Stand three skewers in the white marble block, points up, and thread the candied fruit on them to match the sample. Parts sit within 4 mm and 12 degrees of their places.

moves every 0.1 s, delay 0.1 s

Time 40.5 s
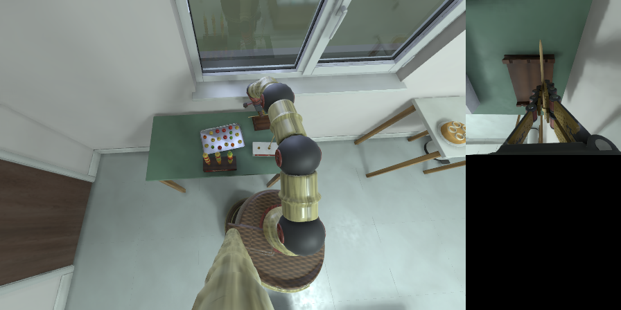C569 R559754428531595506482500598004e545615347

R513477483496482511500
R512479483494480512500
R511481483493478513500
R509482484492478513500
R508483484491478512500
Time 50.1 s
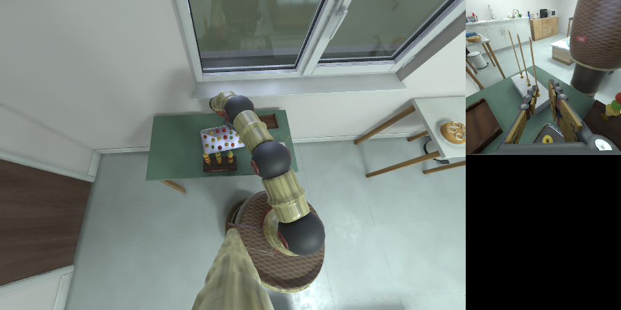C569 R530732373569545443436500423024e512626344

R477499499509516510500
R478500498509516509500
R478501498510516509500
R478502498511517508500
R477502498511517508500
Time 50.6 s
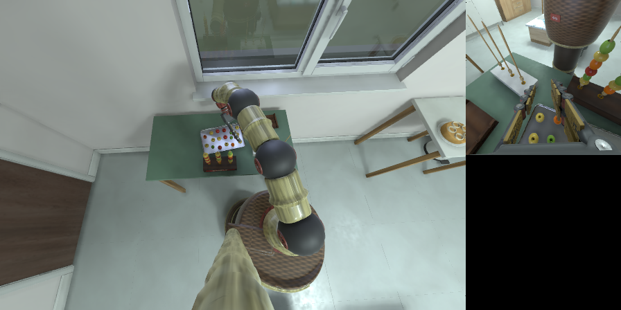C569 R518733374544564437418501443039e516619344

R478503498512516507500
R478503497512516507500
R478503496512516506500
R478503496512516505500
R478504497513516504500
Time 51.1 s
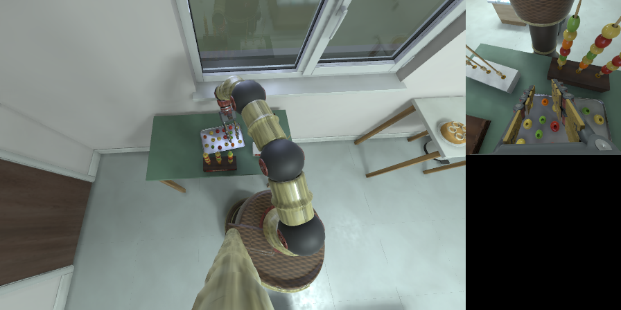C569 R506736373520579443405501468039e519608342

R478505496513516504500
R478506496513516503500
R479507495513516503500
R478508495512515502500
R478509495512515501500
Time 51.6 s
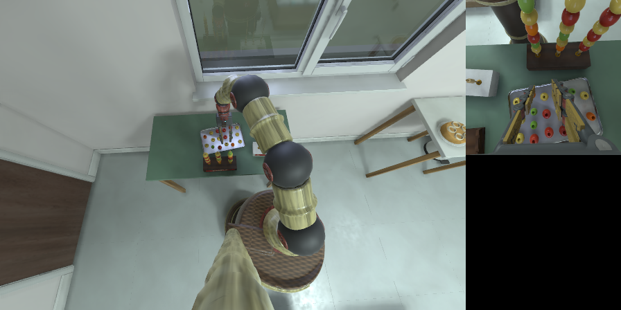C569 R495740372502591459400501496039e519598337

R479512495510512500500
R481514496508509500500
R485515496505506501500
R491514498503503501500
R497511499
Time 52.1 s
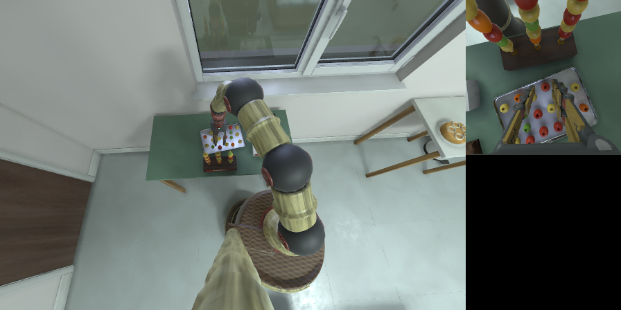C569 R485748371497596472401501513039e514596333

R500506499
hold
R501499498
hold
hold
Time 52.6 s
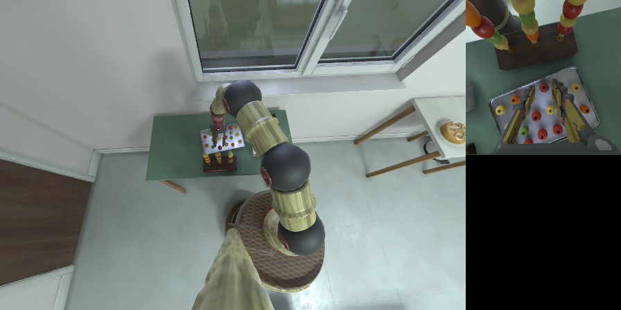C569 R485751370497596472401500513039e513599333

hold
R501498499500501500500
hold
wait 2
R500500499
R500504499
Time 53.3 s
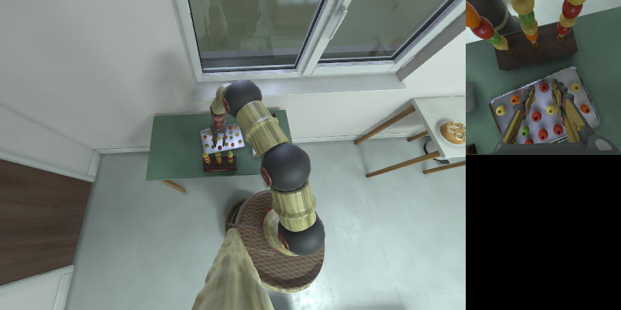C569 R485751370496596472401500514039e513599333

R500511500
R501518501
R501522501
R501523499
R500517499
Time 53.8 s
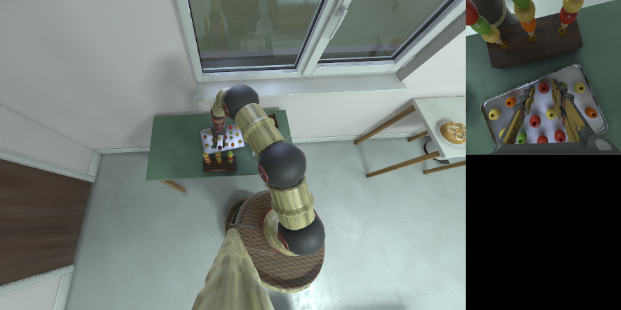C569 R485759371497596472401501514039e513605335

R501511498501500500486
R501505499
R501502498
hold
hold
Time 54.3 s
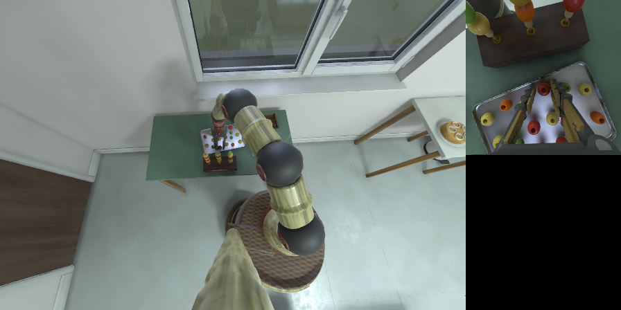C569 R484764371497596473401501514031e512610336

hold
hold
R501498499500500501496
hold
hold
hold
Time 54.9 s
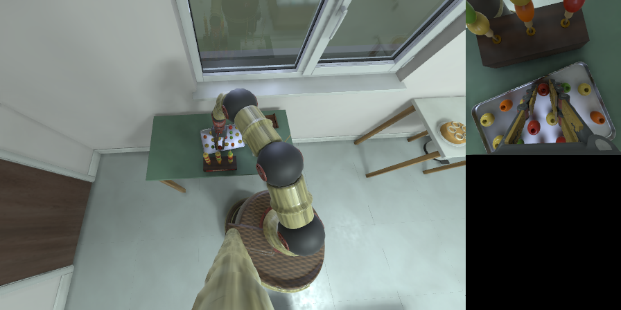C569 R485764371496596473401500514028e512610336

R500495499
R500491499
R501482499
R504473498
R510464497
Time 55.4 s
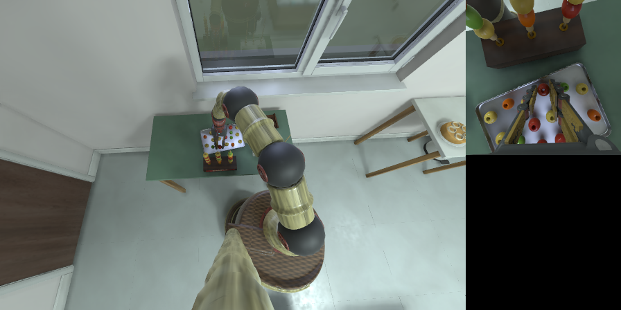C569 R485760371496596473401500514028e513607335

R518460495
R527456493
R534455491
R538454490
R539456490499499499500
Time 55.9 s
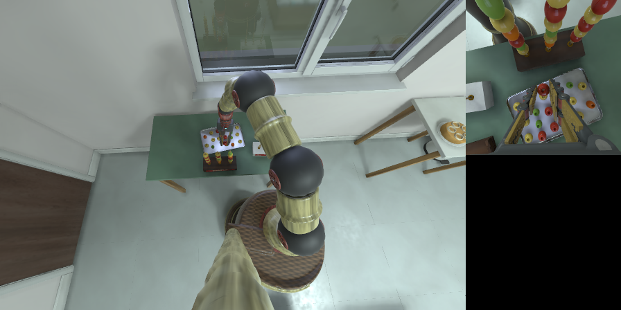C569 R496740368495596473401499514028e520589331

R540457491
R541458490
R542458489
R543459489
R545461489
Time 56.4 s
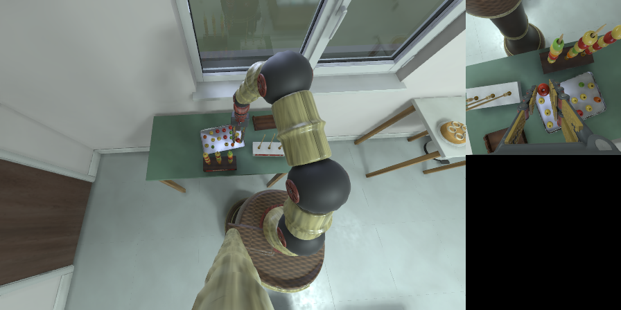C569 R516719363495596473401499513028e534569322

R545462490
R545465491
R543468491
R539474492
R533479494
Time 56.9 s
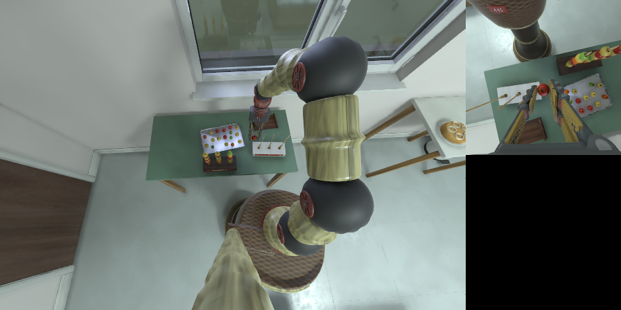C569 R537702359495596473401499513028e546555311

R526487495
R519492497
R511496498
R506497499500500499500
R503499498
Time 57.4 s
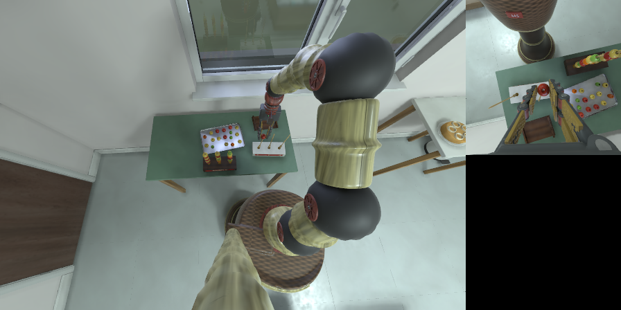C569 R546698357496596473401499513028e552551307

hold
hold
hold
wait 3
R502498501
R504499505
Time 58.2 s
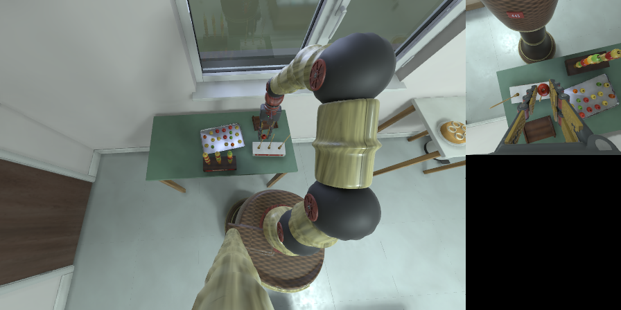C569 R547698357496596473401500513028e552551307

R508501513
R511505519
R511509519
R508513513
R504515505
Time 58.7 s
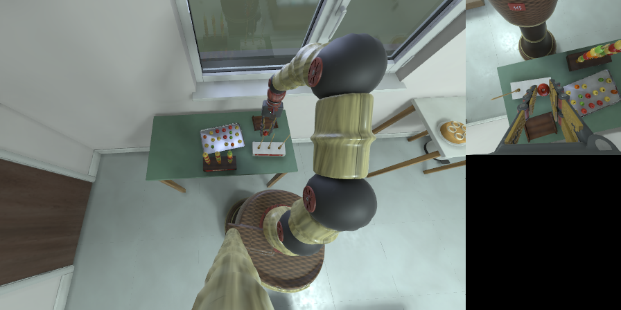C569 R551700364496596472401500513028e554555313

R502518500
R500525499
R500534499
R499543501
R499548501
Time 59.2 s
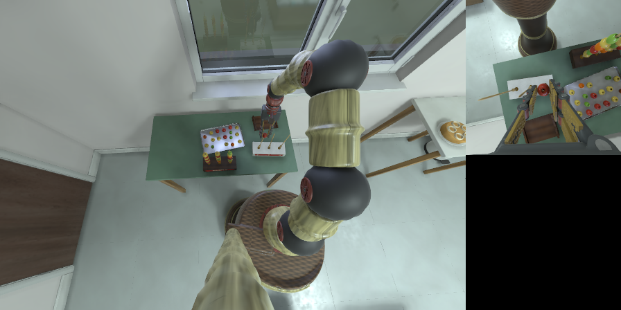C569 R551712366497596472401500513028e554563320

R499549501
R499548500
R500542499
R500535499
R501524499
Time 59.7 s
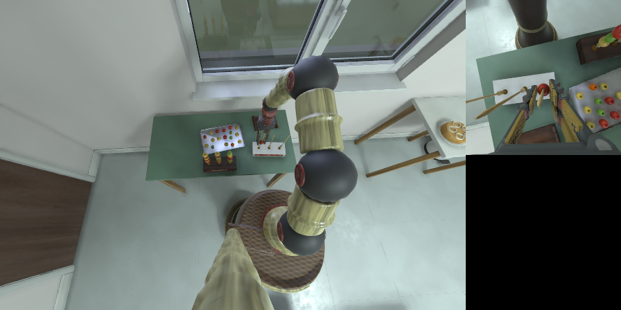C569 R551737366497596472401500513028e553580331

R501516499501500500513
R501508499
R500504498
hold
hold
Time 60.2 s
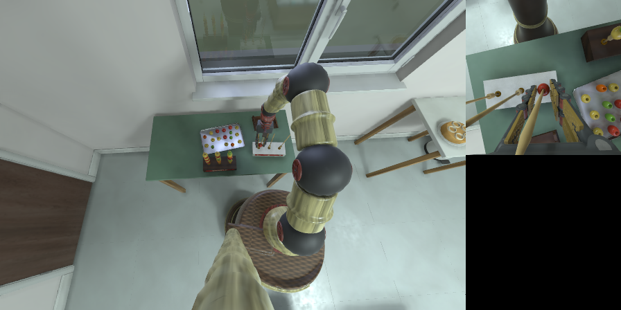C569 R550746366497596472401500513034e553587335

R501498500
hold
hold
hold
R501495499
R501490498
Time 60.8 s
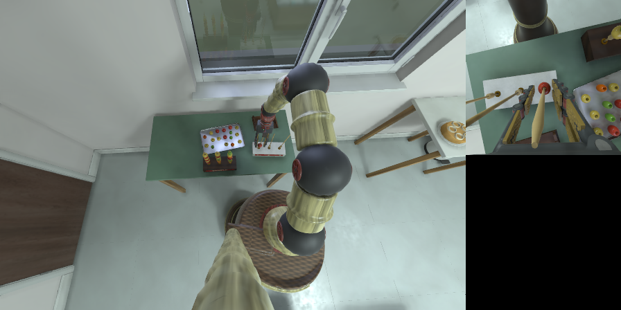C569 R550746367497596473401500513041e553587335

R501479499
R501468498
R500455499
R500447498
R501441499
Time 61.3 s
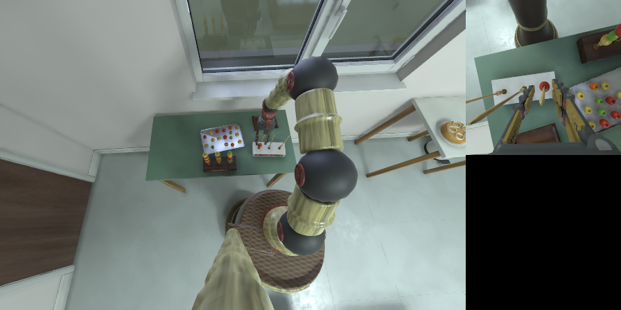C569 R551734366497596473401500513041e553578329

R501440499
R501444499
R500451499
R497460500
R491467501499498500500
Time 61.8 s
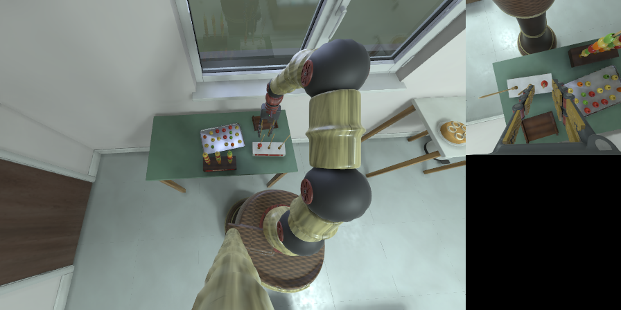C569 R550707367497596474401500513041e553560317

R481472503499495500500
R471476505499492500500
R462483506499488500500
R456491507500484500500
R454502508500481500500
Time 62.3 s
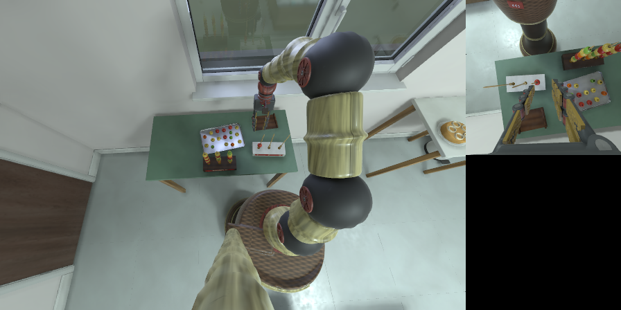C569 R539694369500596473400500502041e547554312

R456512507500480501500
R460523506500479501500
R465530506500479501500
R471536504500479501500
R476540503501480501500
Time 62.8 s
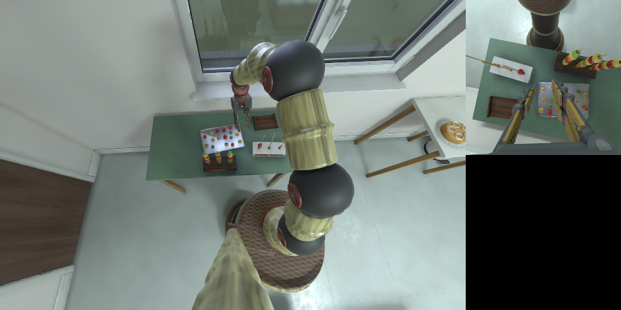C569 R518702374510596473406500467041e533562318

R481543501501480501500
R485545501501480501500
R489546500501480500500
R491545501501480500500
R494543500501482501500
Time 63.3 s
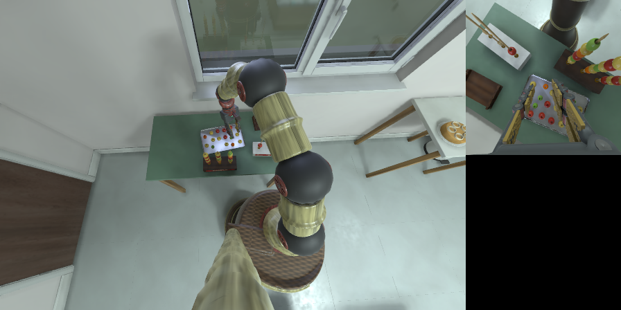C569 R508724375518596478423500436041e522578326

R496541499501485501500
R499538498501490501500
R500533499501494501500
R501525500501497501500
R501517499
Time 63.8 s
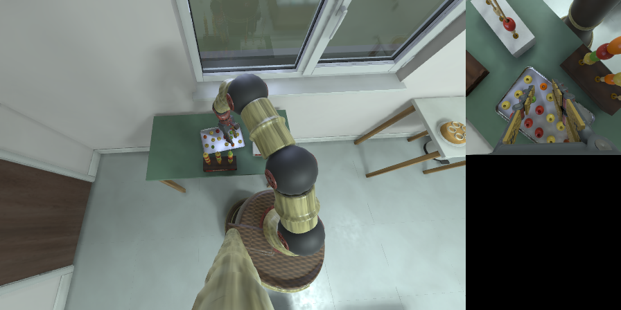C569 R506745375522596483440499420041e516593331

R501510499
R501504499501500500500
hold
hold
hold
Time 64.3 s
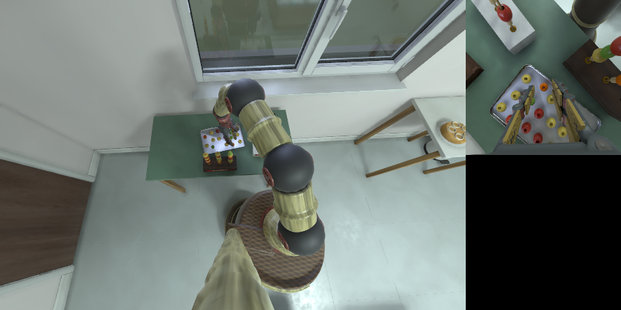C569 R506751375522596483441500420041e515597333

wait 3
R500500498
R500504498
R500512498
R501518499
R501522499
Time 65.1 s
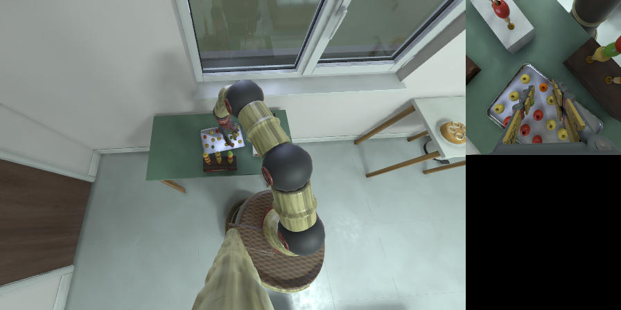C569 R506754375522596483440500420041e515599333

R501522499
R501518498
R500511499501499500480
R500505499
hold
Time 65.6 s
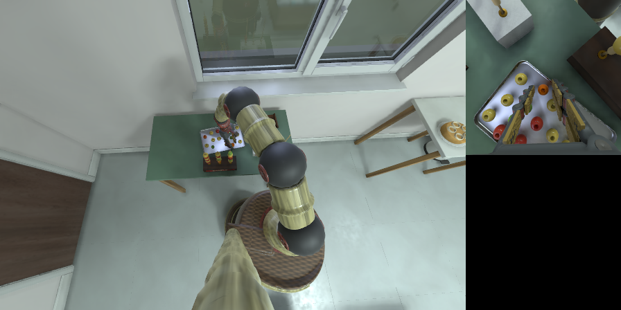C569 R506764375523596484441500419041e514608335

R501500499
R501499499
hold
hold
hold
R501498499500500501495
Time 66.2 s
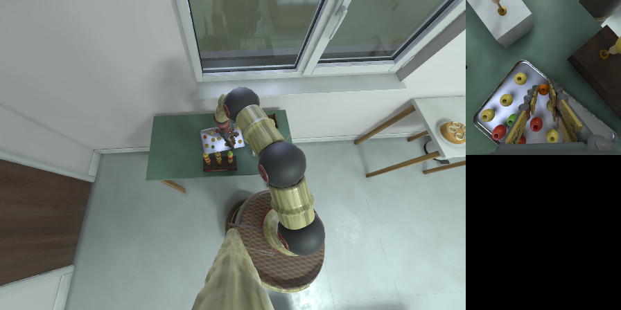C569 R506764375523596484441500419024e513608336

hold
hold
R501495498
R501491498
R501481499
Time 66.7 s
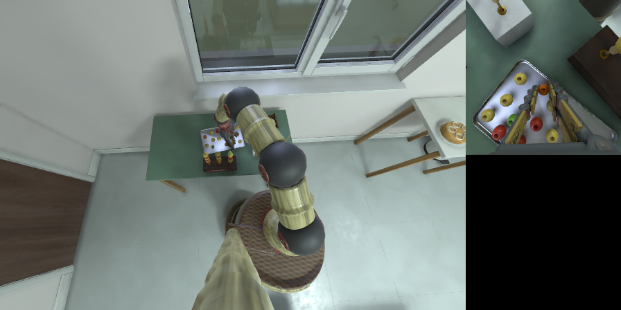C569 R506764375522596484441500419023e514608336

R502471499500501500500
R505461499500504500500
R509456497499507499500
R514453497499512499500
R517452496499516500500
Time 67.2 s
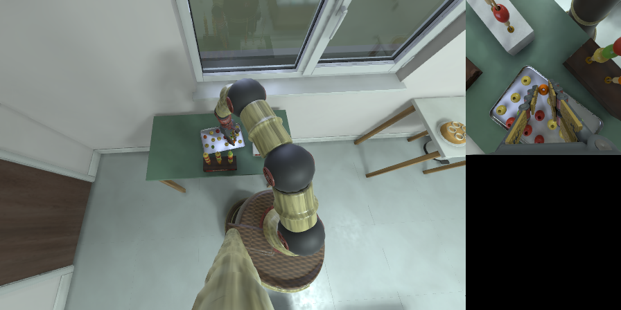C569 R508750375521596483437500422023e517595332

R520451496499518500500
R522450495499519500500
R525451495499520500500
R527453494499521500500
R530455494499521499500
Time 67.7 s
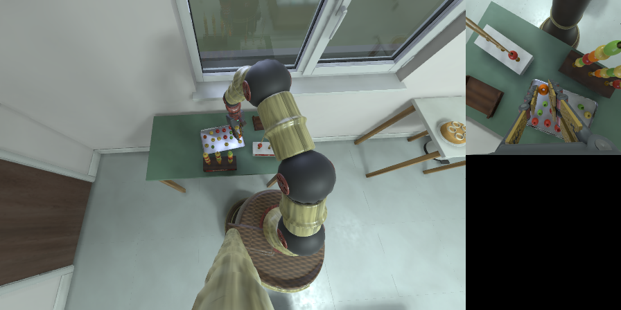C569 R517726373515596478417500445023e528576326

R532456494499520499500
R534460494499519500500
R536464493499519500500
R537471493499517499500
R535477494500513499500
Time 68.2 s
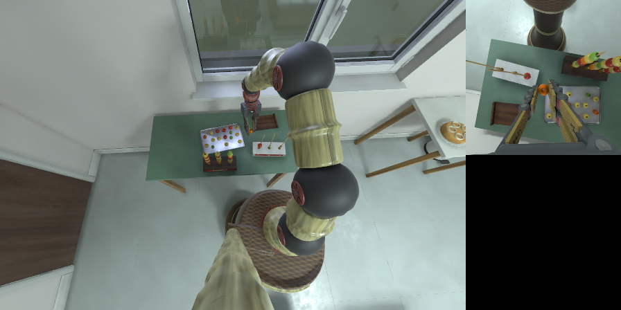C569 R533706370506596474403499476023e541561318

R533484494500509499500
R530488495500506500500
R524493495499504500500
R518495496
R511497497500500499500
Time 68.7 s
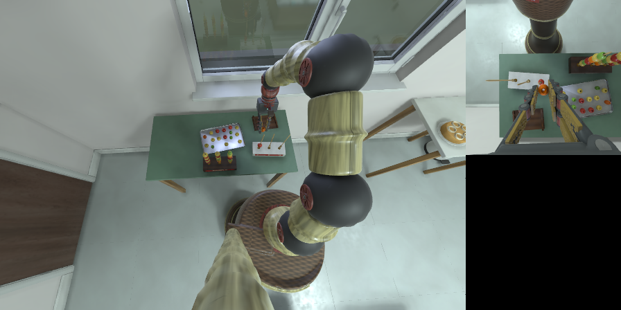C569 R548698368501596473400499492023e551556314

R506498498
hold
hold
hold
hold
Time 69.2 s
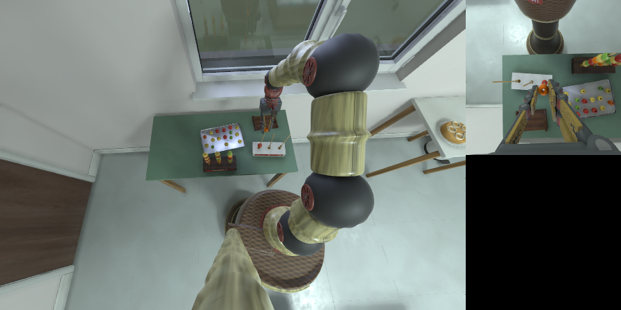C569 R550698368502596473400500492023e552556313

hold
R504498499
R508499498
R517499498
R524501498
R529503498
R529507497
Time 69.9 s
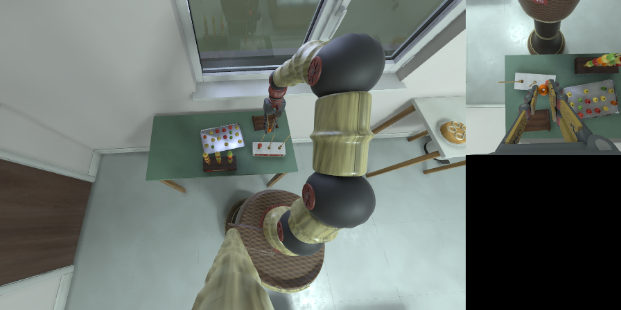C569 R556698367502596473400500492023e555556313

R521510498
R511513499
R504516499
R502520499
R502528498
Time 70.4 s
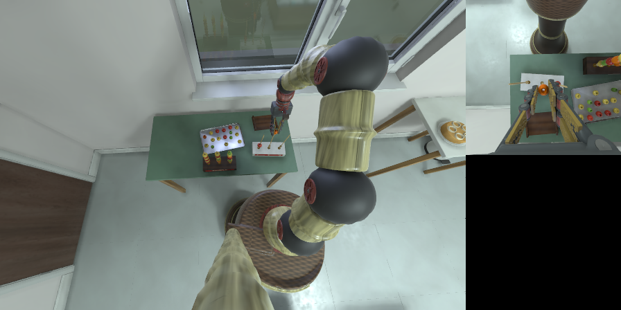C569 R564705367502596472400500492023e558559316

R503536498
R506543497
R507546498
R507547498
R505545498
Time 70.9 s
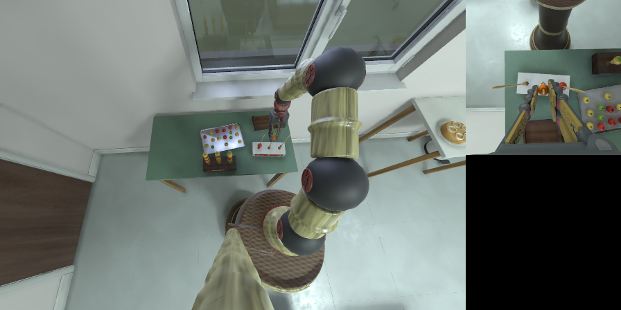C569 R567724367502596472400500492023e560571326

R503538498
R502531498
R501522498
R501514499501500500519
R501507499
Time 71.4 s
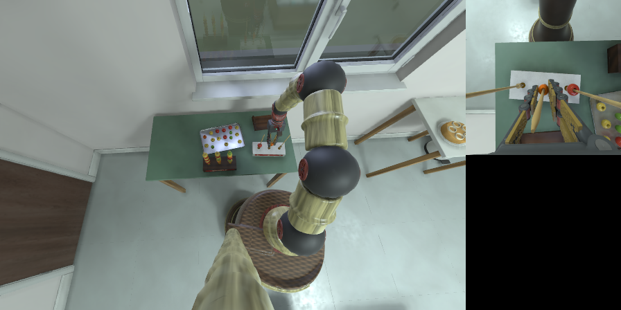C569 R568743366502596472400500492023e562585333

R501503499
hold
hold
hold
hold
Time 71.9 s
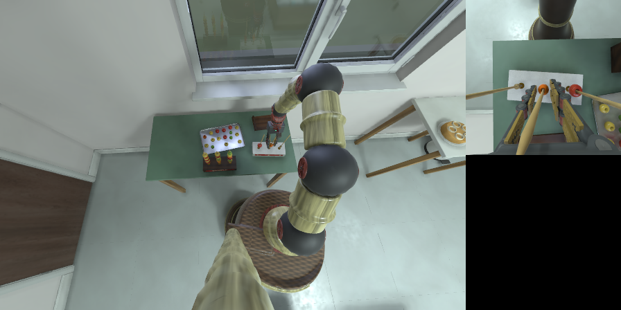C569 R568746366502596473400500492035e562587334

hold
hold
R500495499
R500490499
R501480499
R501470498
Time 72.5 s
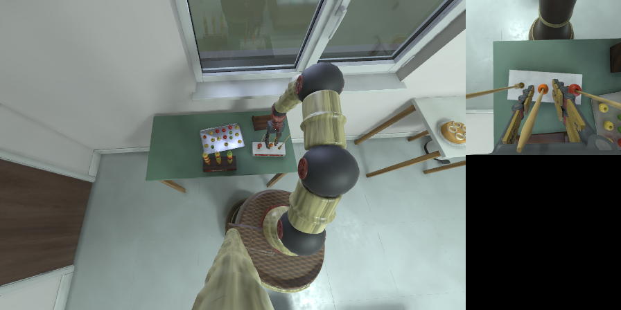C569 R568744366502596473400500492042e562586333

R501457499
R501448499
R501442499
R500442498
R500446499
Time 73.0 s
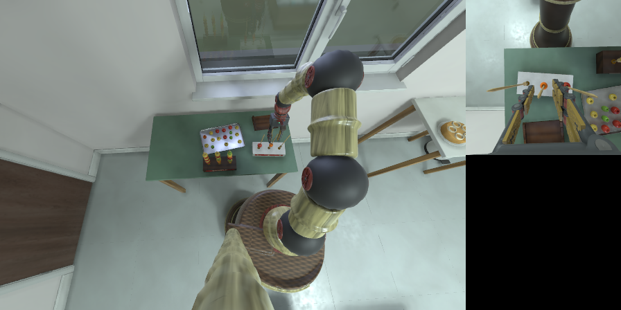C569 R568723366502596473400500492042e561570324

R500453499
R499462498
R496471495
R487480490
R476487486499501500500
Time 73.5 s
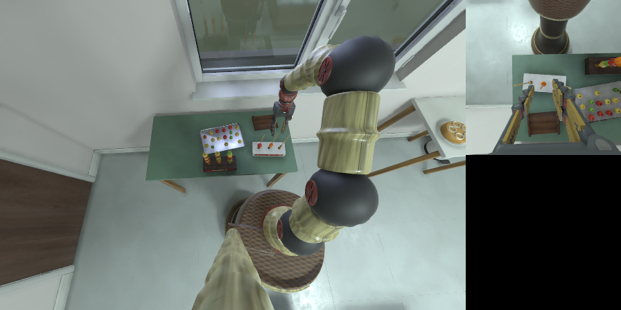C569 R567702366502596473400500492042e560557314

R463497482
R453505482500502500500
R448513485500502501500
R447518490500503501500
R449523495
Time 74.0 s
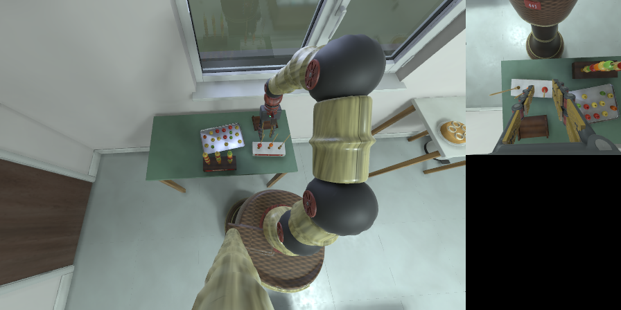C569 R548701359502596473400501494042e550554310

R450527500500503501500
R452530504500503502500
R453532509500503502500
R456534513500503501500
R458535516500503501500
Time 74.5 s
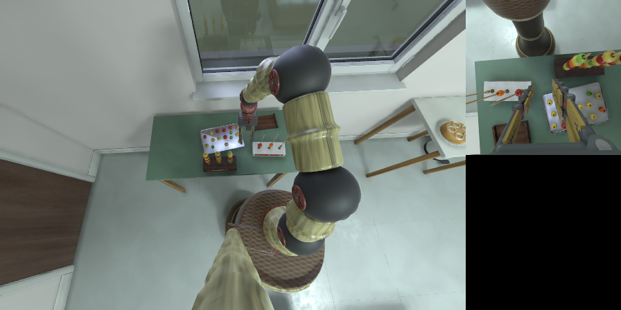C569 R523716360501596472400501499042e537565318

R460537519501503501500
R463537521501503502500
R468538523
R473537523501502501500
R479535519
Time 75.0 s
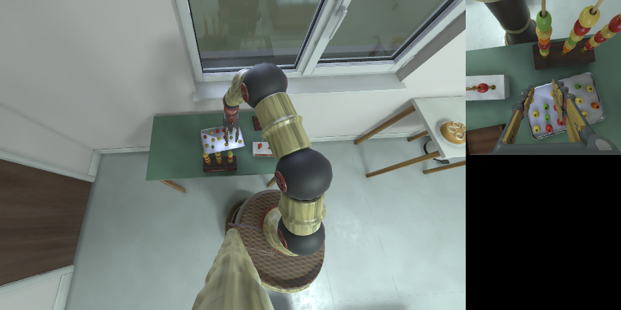C569 R503735370500596471400501503042e525584330

R485530516502501501500
R492523510
R497516505
R500509501
R501504500
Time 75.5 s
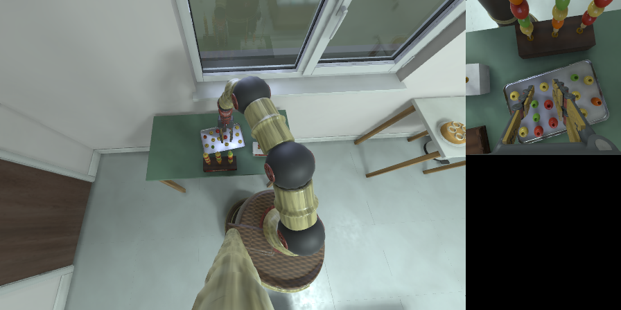C569 R496749377499596472400501504042e520599336

hold
hold
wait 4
R501500499
R500504499
R500512499
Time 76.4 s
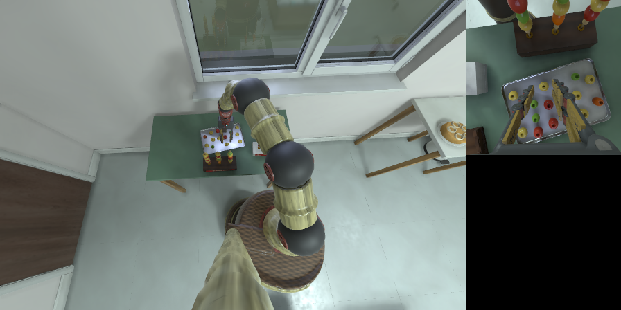C569 R496751378499596473400500505042e520600337

R500518499
R501522499
R501522499
R501518498
R501511498500501501482
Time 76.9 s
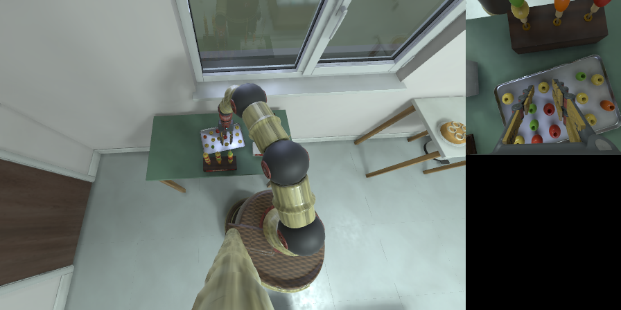C569 R496761378499596472400500504042e519608339

R500505499
R501502499
R500499500501500500500
R501499499
hold
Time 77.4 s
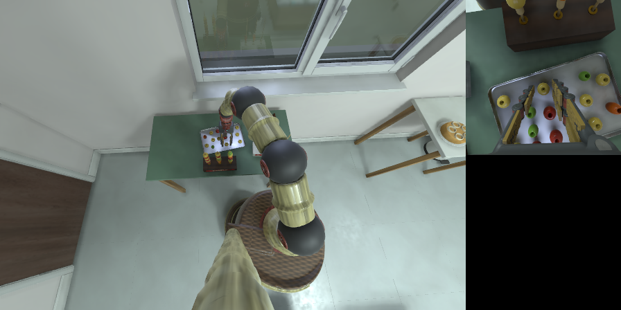C569 R496764378498596472400499505039e519612340

hold
hold
hold
R501495499500500500495
R501491499
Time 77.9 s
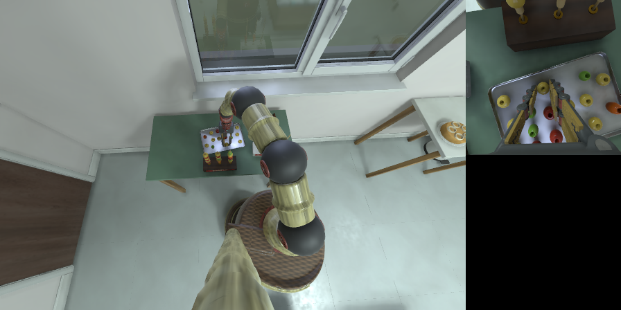C569 R496765378498596473400499505028e519611340

R501481499
R502472498
R507459498
R513452497
R519447497
